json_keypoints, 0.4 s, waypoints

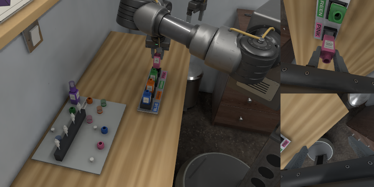R 541 -266 204, 0 0 -100, 0 -100 0, 110. L 544 32 125, 13 -22 -97, 87 50 0, 33. Base. Camera -69 847 815, 48 -55 -68, -73 -68 3
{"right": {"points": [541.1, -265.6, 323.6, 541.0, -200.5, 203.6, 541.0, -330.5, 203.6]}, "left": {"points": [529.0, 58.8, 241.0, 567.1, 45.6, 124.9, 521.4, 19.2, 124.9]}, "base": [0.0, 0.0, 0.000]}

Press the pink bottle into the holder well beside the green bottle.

{"right": {"points": [541.1, -265.3, 323.6, 541.1, -200.3, 203.6, 541.1, -330.3, 203.6]}, "left": {"points": [528.9, 59.8, 211.8, 563.4, 43.4, 96.0, 526.2, 22.3, 95.8]}}
